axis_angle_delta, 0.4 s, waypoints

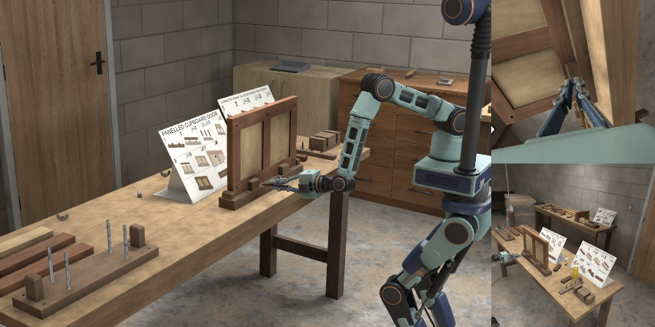R 531 410 82, 98 3 -21, -21 -1 -98, 6. Base. Camera -663 2290 905, 55 -77 -32, -82 -58 0

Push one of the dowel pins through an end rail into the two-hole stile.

position: 1.3 8.6 -0.9; rotation: 0.04 -1.00 -0.02 11.9; gripper: 0.0
base: 0.0 0.0 0.0
